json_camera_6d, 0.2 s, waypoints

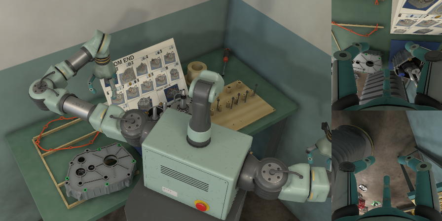R 571 199 1376, 0 71 70, 86 36 -36, 60, tips 0 -38 147, 32 19 147, -33 19 146. L -245 -87 1574, 0 71 70, 40 -65 65, 90, tips 0 55 146, 45 -26 147, -45 -26 147. Base. Camera 1295, 0 -71 -70
{"right": {"position": [0.571, 0.199, 1.376], "rotation": [0.506, -0.606, 0.614, 0.862, 0.358, -0.358], "gripper": 0.060, "thumb": [0.000, -0.038, 0.147], "index": [0.032, 0.019, 0.147], "middle": [-0.033, 0.019, 0.146]}, "left": {"position": [-0.245, -0.087, 1.574], "rotation": [-0.916, -0.281, 0.286, 0.401, -0.646, 0.649], "gripper": 0.090, "thumb": [0.000, 0.055, 0.146], "index": [0.045, -0.026, 0.147], "middle": [-0.045, -0.026, 0.147]}, "base": [0.000, 0.000, 0.000]}

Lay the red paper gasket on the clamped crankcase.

{"right": {"position": [0.571, 0.199, 1.376], "rotation": [0.506, -0.603, 0.617, 0.863, 0.358, -0.358], "gripper": 0.059, "thumb": [0.000, -0.037, 0.147], "index": [0.033, 0.019, 0.147], "middle": [-0.032, 0.018, 0.146]}, "left": {"position": [-0.285, -0.073, 1.588], "rotation": [-0.984, -0.128, 0.121, 0.176, -0.690, 0.702], "gripper": 0.081, "thumb": [0.000, 0.049, 0.146], "index": [0.040, -0.024, 0.147], "middle": [-0.040, -0.024, 0.147]}, "base": [0.000, 0.000, -0.001]}
